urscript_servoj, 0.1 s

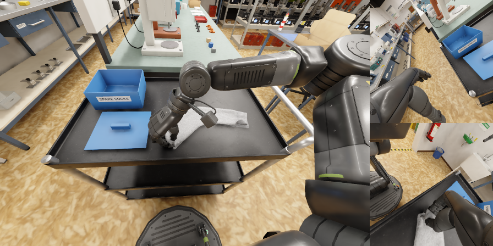R joints 123 37 -105 117 119 -53 -30, 385 -41 866, 2 -11 -99, -18 98 -12, 5, tips 15 33 125, 21 53 126, 4 55 126, -13 54 122, -28 52 110. L joints 130 81 -75 113 -86 95 -152, 424 379 1053, 0 0 -100, -100 9 0, 96, tips 15 13 123, 21 -104 125, 4 -107 126, -12 -107 122, -28 -104 102. Torso joints 157. Base. Head -16 40. Camera 175 -21 1228, 59 -21 -78, -26 -96 6
servoj([2.1411, 0.6501, -1.8375, 2.0445, 2.0697, -0.9311, -0.5239]) # right
rq_move(241) # right
set_thumb([0.015, 0.033, 0.125]) # right
set_index([0.021, 0.053, 0.126]) # right
set_middle([0.004, 0.055, 0.126]) # right
set_ring([-0.013, 0.054, 0.122]) # right
set_little([-0.028, 0.052, 0.110]) # right
servoj([2.2700, 1.4120, -1.3133, 1.9714, -1.5064, 1.6526, -2.6510]) # left
rq_move(0) # left
set_thumb([0.015, 0.013, 0.123]) # left
set_index([0.021, -0.104, 0.125]) # left
set_middle([0.004, -0.107, 0.126]) # left
set_ring([-0.012, -0.107, 0.122]) # left
set_little([-0.028, -0.104, 0.102]) # left
set_torso([0.157])
set_base([0.000, 0.000, 0.0000])
set_head([-0.2729, 0.6974])

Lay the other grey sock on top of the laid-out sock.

servoj([2.1388, 0.6548, -1.8379, 2.0452, 2.0689, -0.9333, -0.5285]) # right
rq_move(255) # right
set_thumb([0.015, 0.038, 0.124]) # right
set_index([0.021, 0.047, 0.125]) # right
set_middle([0.004, 0.049, 0.125]) # right
set_ring([-0.013, 0.049, 0.122]) # right
set_little([-0.027, 0.048, 0.109]) # right
set_index([0.021, -0.106, 0.125]) # left
set_little([-0.028, -0.104, 0.103]) # left
